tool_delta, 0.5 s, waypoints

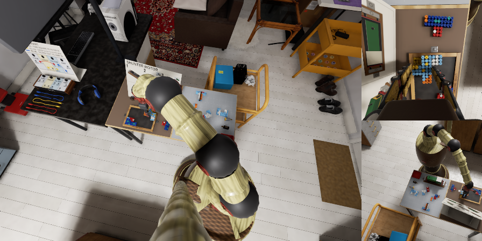R -228 936 431, 1 100 0, -17 0 -98, 58. Base. Camera 1003, 0 93 36, 100 -1 0

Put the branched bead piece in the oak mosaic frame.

R485500515500499503494 B500500500
